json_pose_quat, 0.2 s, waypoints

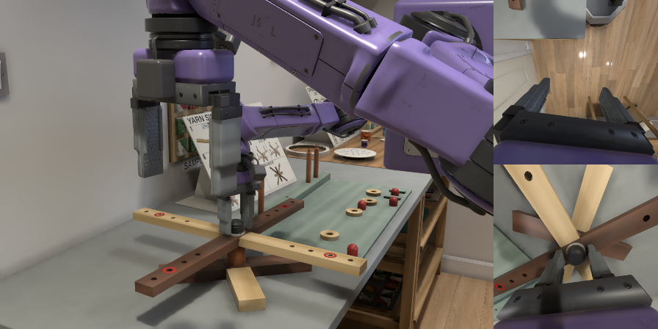R 445 32 110, 1 0 -100, 40 92 0, 46. L 260 500 354, 0 0 -100, -98 21 0, 94. Base. Camera -24 935 490, 43 -87 -24, -90 -44 0
{"right": {"position": [0.445, 0.032, 0.110], "rotation": [0.003, 0.206, 0.979, 0.000], "gripper": 0.046}, "left": {"position": [0.260, 0.500, 0.354], "rotation": [0.002, -0.628, 0.778, 0.001], "gripper": 0.094}, "base": [0.000, 0.000, 0.000]}

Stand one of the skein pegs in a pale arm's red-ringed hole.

{"right": {"position": [0.445, 0.032, 0.115], "rotation": [0.003, 0.206, 0.978, 0.001]}, "left": {"position": [0.260, 0.501, 0.354]}}
